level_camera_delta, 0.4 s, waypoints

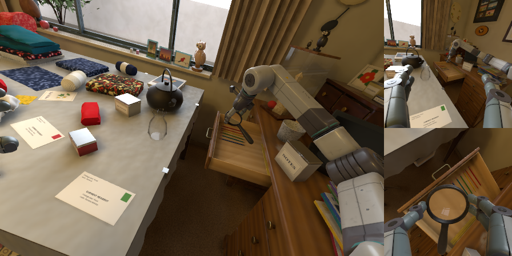R 271 345 643, 5 91 41, 72 -32 61, 75, tips 0 -48 146, 12 43 146, -12 45 147. L -230 160 177, 71 7 70, 71 -13 -70, 126, tips 0 75 145, 12 -74 147, -12 -74 147. Camera 585, 12 57 81, 98 -20 0

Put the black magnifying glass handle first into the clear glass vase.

R376391499549523511485t500527496i500480497m500477497 L500500500500500500500
